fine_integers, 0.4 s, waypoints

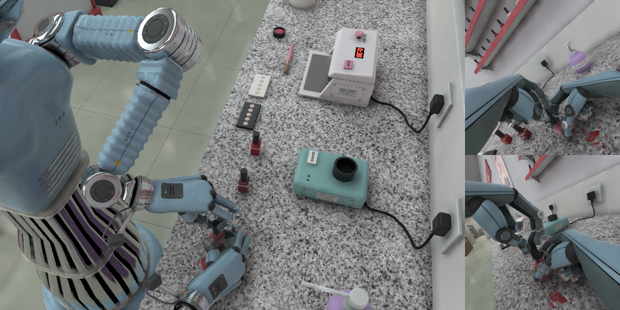R 513 -60 29, -56 64 -52, 72 69 7, 26, tips 17 68 127, 26 110 128, 7 111 128, -10 64 58, -22 63 51. L 511 -55 91, 20 9 -98, -91 -36 -22, 7, tips 15 -75 126, 26 -98 128, 7 -99 127, -10 -65 58, -22 -63 50. Camera 668 -420 815, -19 59 -78, 96 28 -2
51342,-6012,2878,-8119,-20140,-5425,2646,1657,6766,12652,2599,11020,12768,734,11104,12782,-992,6424,5783,-2185,6285,5075,51099,-5494,9135,-24370,16592,-1683,742,1546,-7459,12593,2590,-9766,12750,701,-9935,12749,-991,-6466,5761,-2153,-6260,5049

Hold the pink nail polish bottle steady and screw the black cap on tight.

51334,-5994,2864,-8117,-20141,-5423,1137,1769,7952,12436,2457,10088,12651,680,10150,12552,-1035,6477,5766,-2146,6306,5025,51062,-5540,8269,-24374,16590,-1679,0,1746,-8359,12193,2414,-9098,12501,645,-9139,12453,-1036,-6519,5759,-2073,-6253,5009
